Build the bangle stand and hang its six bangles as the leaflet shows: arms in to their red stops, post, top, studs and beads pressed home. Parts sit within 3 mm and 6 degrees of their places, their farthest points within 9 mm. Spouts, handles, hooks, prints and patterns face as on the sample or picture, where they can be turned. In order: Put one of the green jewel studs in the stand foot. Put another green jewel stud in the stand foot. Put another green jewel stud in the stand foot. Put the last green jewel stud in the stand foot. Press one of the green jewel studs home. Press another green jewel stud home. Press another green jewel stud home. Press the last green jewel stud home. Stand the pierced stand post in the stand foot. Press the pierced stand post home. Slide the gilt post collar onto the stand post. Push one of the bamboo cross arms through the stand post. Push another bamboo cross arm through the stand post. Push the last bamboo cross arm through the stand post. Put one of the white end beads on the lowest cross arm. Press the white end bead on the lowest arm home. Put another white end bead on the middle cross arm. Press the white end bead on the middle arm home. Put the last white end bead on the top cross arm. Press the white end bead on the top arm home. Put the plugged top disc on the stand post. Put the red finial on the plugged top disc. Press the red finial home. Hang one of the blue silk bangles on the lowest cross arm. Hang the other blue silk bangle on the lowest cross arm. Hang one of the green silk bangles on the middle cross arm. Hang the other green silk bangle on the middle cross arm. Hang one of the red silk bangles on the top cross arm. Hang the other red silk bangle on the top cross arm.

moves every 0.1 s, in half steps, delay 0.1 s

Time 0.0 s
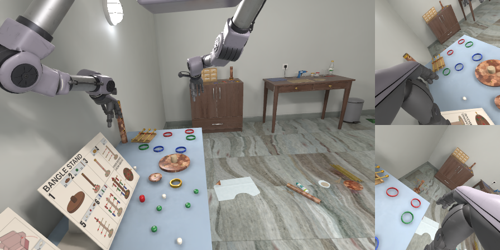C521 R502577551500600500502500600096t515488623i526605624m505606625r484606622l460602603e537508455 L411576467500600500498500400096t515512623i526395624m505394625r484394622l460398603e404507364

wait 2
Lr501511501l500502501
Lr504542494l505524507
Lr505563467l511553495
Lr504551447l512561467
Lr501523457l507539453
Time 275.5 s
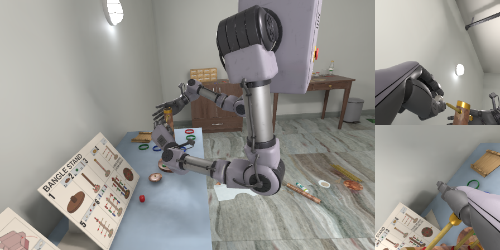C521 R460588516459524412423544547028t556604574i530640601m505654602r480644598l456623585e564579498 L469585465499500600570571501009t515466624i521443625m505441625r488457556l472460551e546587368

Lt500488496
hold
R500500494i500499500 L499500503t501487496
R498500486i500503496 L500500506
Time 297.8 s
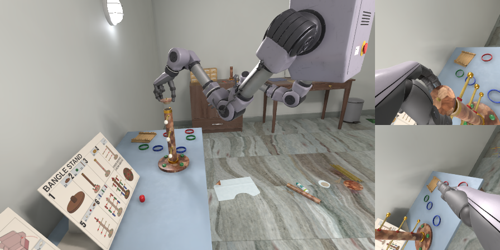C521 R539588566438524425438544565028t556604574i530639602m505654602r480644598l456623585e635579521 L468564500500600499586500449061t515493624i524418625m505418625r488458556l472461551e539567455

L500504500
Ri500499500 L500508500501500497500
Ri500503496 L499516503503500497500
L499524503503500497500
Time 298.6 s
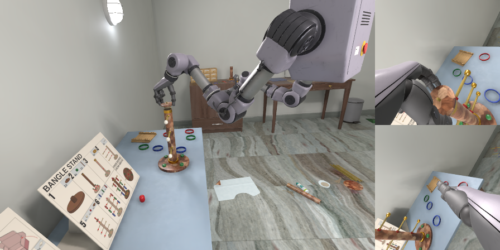C521 R539588566438524425438544565028t556604574i530641600m505654602r480644598l456623585e635579521 L468570501503600502586498449061t515494624i524418625m505418625r488458556l472461551e540569451

Ri500503496 L500518500
L500516500
L500512500
L500508500
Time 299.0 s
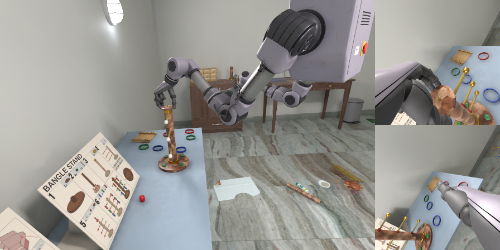C521 R539588566438524425438544565028t556604574i530640601m505654602r480644598l456623585e635579521 L468574501504600502586498449062t515494624i524418626m505417625r488458556l472461551e541571450

Ri500499500
Ri500502497
Ri500503496
hold
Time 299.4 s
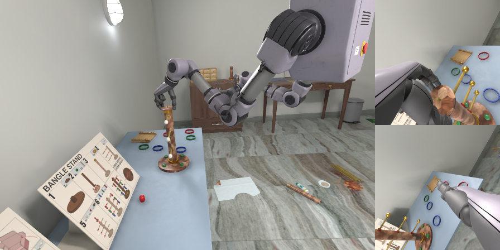C521 R539588567438524425438544565028t556604574i530639602m505654602r480644598l456623585e635579521 L467575501503600503586498449062t515494624i524418626m505417625r488458556l472461551e541571450

hold
Lt500493500i500503500m500504500
Lt499500500i500501500m500501500
Lt500501500i500499500m500499500
hold
Lt501500500i500498500m500499500
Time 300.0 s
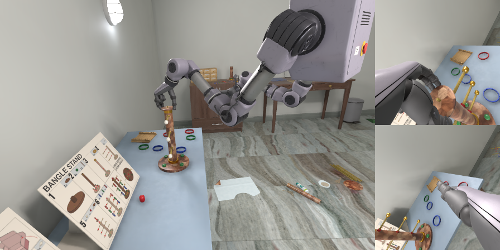C521 R539588567438524425438544565028t556604574i530640601m505654602r480644598l456623585e635579521 L467575501503600502586498449065t515496624i524417626m505416625r488458556l472461551e541571450

Lt500501500m500499500
Lt500505500i501495500m500494500r500500501
Lt500504500i501494500m500493500r500501505l500501504
Lt500502500r500502507
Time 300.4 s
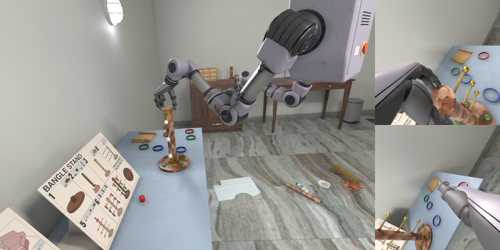C521 R539588567438524425438544565028t556604574i530640601m505654602r480644598l456623585e635579521 L468575501504600502586498449071t515499624i524413626m505413625r488458556l472461551e541571450

Lt500498500m500498500r500502507l500501505
L500496500t500499500i500497500m500498500r500501505l500501505
L500490500r500500503
L492480492500502500500t500496500i500503500m500504500r500500502
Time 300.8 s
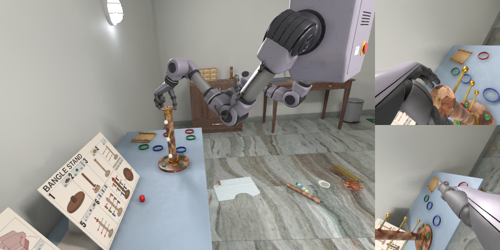C521 R539588566438524425438544565028t556604574i530640601m505654602r480644598l456623585e635579521 L468574501504600502586498449075t515499624i525408626m505408625r489460564l473462558e541571450

L484472477500506500500t500493500i499508500m500508500
L470476454498510501500t500490500i499511500m500511500r500500501
L457494434499514503500t500489500i499511500m500511500
L449516422499514503500t500488500i499511500m500511500
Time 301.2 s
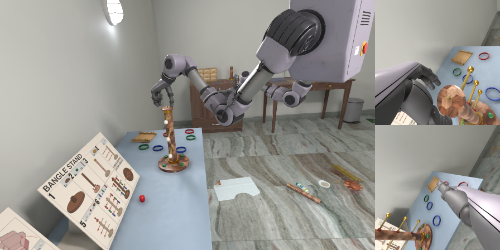C521 R539588567438524425438544565028t556604574i530640601m505654602r480644598l456623585e635579521 L463570495503600502583498444059t515491624i524417626m505417625r489460566l473463559e532571441

L450534417499514503500t500490500i500505500m500505500
Ri500499500 L455550419498514501500t500497500i500505500m500505500
Ri500503496 L461560423500514500500t500498500i500503500m500503500
L464568426501512502500m500501500
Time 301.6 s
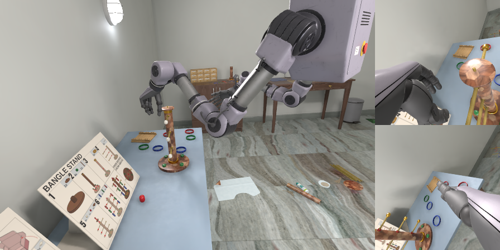C521 R539588567438524425438544565027t556604574i530639603m505654602r480644598l456623585e635579521 L453578477502600500576499435041t515481624i523426626m505426625r489460566l473463559e523572416

L467572427501510502500t500494499i500504499m500503499r500500499l500500499
L470578430501510502500t500498500i500501500m500501500r500500501l500500501
L474578433501508502500t500497500i500502500m500502500r500500499l500500501
Ri500499500 L476582434t500501500i500499500m500499500r500500501l500500501
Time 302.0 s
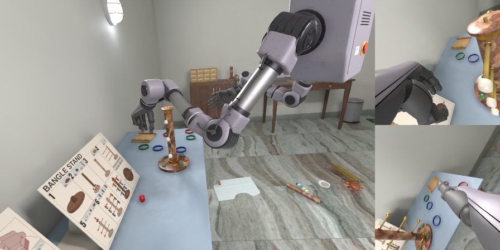C521 R539588566438524425438544565028t556604574i530640601m505654602r480644598l456623585e635579521 L446594462501600500571499429035t515478624i523429625m505428625r489460566l473463559e522571394

Ri500503496 L479582435498502501500t500501500i500499500m500499500
L482582438
L484586437
L488586440501500502500
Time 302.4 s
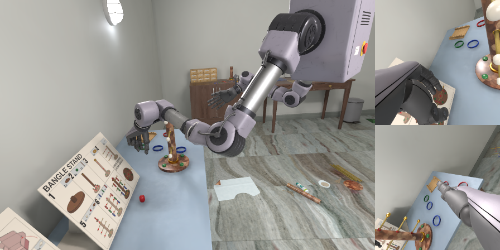C521 R539588567438524425438544565028t556604574i530640601m505654602r480644598l456623585e635579521 L441612448501600499570499428036t515479624i523428625m505427625r489460566l473463560e524569383

L490588441
Ri500499500 L493586442
Ri500503496 L494582444
L498570453
